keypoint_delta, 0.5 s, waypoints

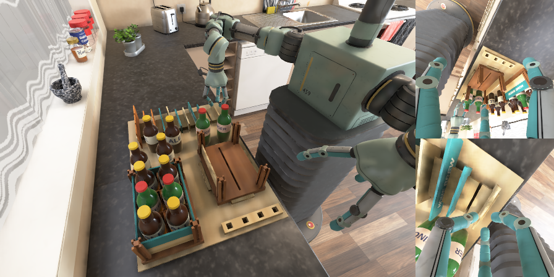R 29 517 722, 2 100 -7, 95 0 31, 28, tips 0 -22 147, 19 11 146, -19 11 147. L 256 365 215, -24 94 23, -27 16 -95, 142, tips 0 82 147, 71 -41 147, -71 -40 147. Base. Camera 607, -1 72 69, 100 2 0

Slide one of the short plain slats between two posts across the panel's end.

R500514501504499501495499499t500500500i499500500m500500500 L500500499t500500500i501500500m500500500 B500500500
